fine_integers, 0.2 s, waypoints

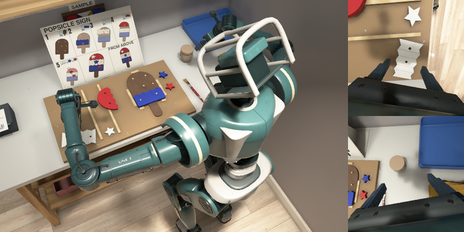R 479 -256 160, 50 5 -87, 9 -100 0, 110. L 425 455 88, 0 2 -100, -90 44 1, 82. Base. Camera -318 565 1158, 44 -36 -82, -59 -81 4
47863,-25597,16018,-30046,-1406,-8037,11000,42488,45466,8771,-16544,26591,199,8164,0,0,0

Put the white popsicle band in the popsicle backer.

47848,-25617,16022,-30045,-1407,-8037,11000,42240,45429,7321,-16497,26639,134,8164,-3,16,0
